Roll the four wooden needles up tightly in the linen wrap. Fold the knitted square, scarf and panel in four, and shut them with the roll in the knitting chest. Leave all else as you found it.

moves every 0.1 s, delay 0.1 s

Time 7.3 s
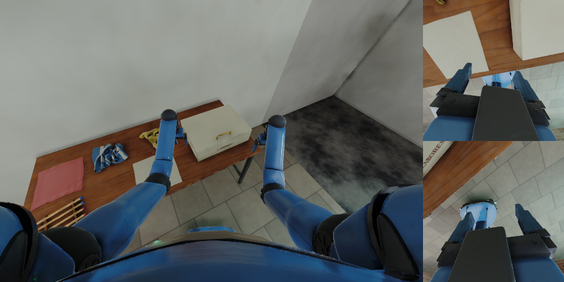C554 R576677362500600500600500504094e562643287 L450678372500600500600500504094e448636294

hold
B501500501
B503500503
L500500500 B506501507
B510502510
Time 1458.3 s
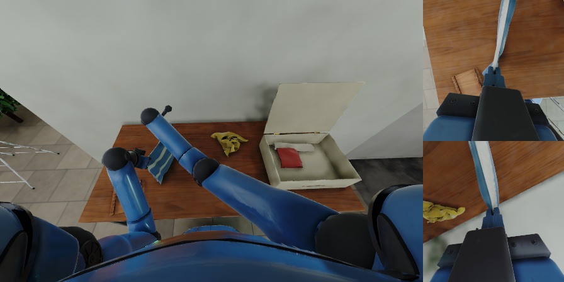C554 R438652377498589545405485526004e497611297 L423652330498589545595516474004e443654248

hold
hold
hold
hold
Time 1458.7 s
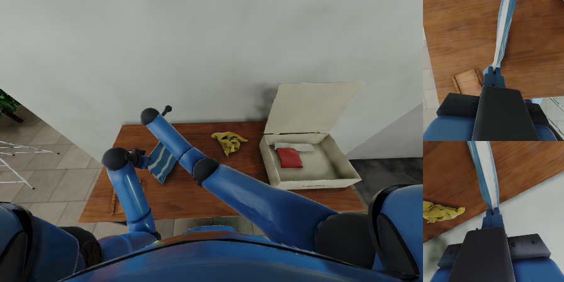C554 R438652377498589545405485526004e497611297 L423652330498589545595516474004e443654248

hold
hold
hold
hold
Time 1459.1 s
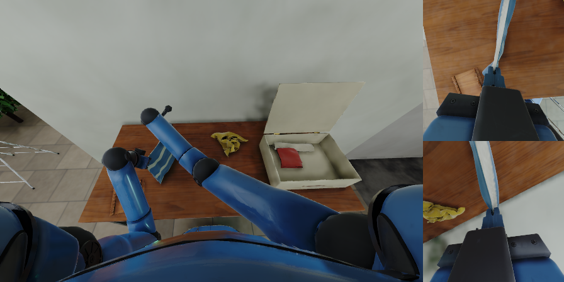C554 R438652377498589545405485526004e497611297 L423652330498589545595516474004e443654248

hold
hold
hold
hold
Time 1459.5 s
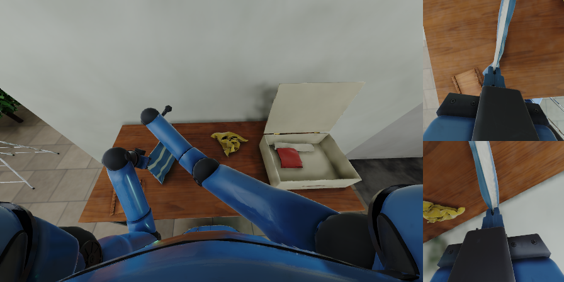C554 R438652377498589545405485526004e497611297 L423652330498589545595516474004e443654248

hold
hold
hold
hold
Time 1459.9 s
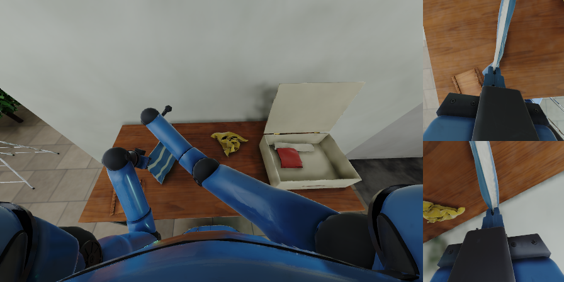C554 R438652377498589545405485526004e497611297 L423652330498589545595516474004e443654248

hold
hold
hold
hold
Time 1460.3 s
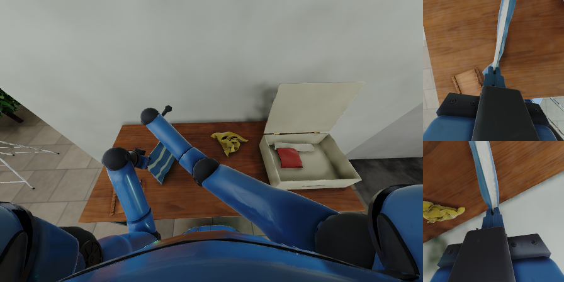C554 R438652377498589545405485526004e497611297 L423652330498589545595516474004e443654248

hold
hold
hold
hold
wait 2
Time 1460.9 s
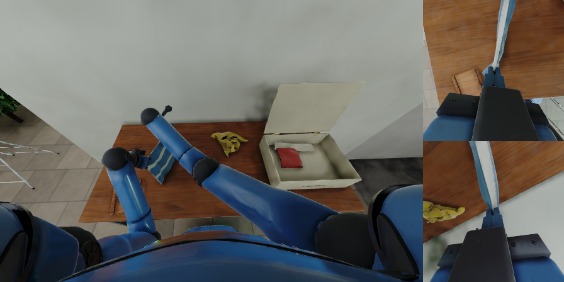C554 R438652377498589545405485526004e497611297 L423652330498589545595516474004e443654248

R502503500 L502502499
R504505499 L505504498499501500500
R509505498500500501500 L509505496
R513504497499500501500 L512504495499500501500
R516504495499500501500 L515503495499499502500
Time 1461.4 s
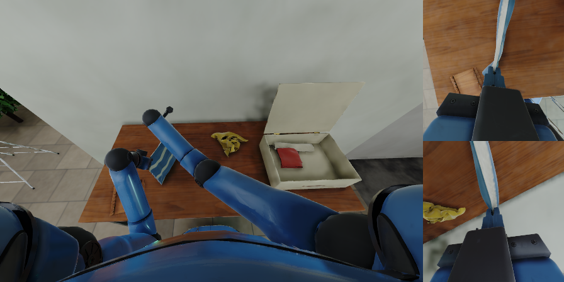C554 R441654376497590544405484526004e500615296 L426654329498590544595515474004e445654245

R517505495500500502500 L517504494
R518506495500500502500 L517505494500500501500
R517506495499499501500 L517506494499500502500
R516509495498499501500 L515508494
